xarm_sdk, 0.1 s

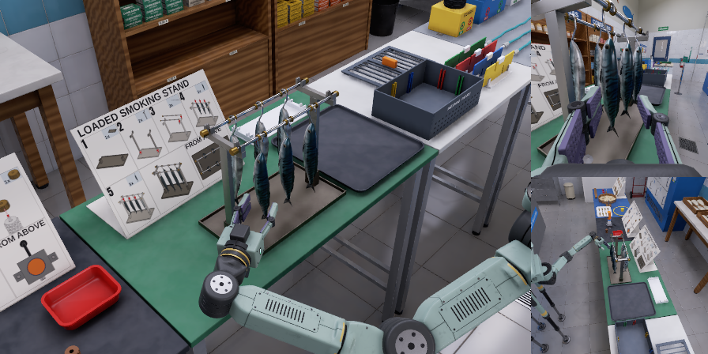R 791 173 162, 21 -98 4, -98 -21 1, 52. Base. Camera 315 933 947, 41 -68 -61, -87 -50 -2
arm.set_servo_cartesian([791.1, 173.1, 161.7, 17.0, -87.6, 85.0])
arm.set_gripper_position(368)
base.move(0.0, 0.0, 0.0)

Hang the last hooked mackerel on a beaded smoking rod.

arm.set_servo_cartesian([749.7, 192.7, 166.1, 17.5, -87.6, 94.6])
base.move(-0.1, 0.1, 0.0)
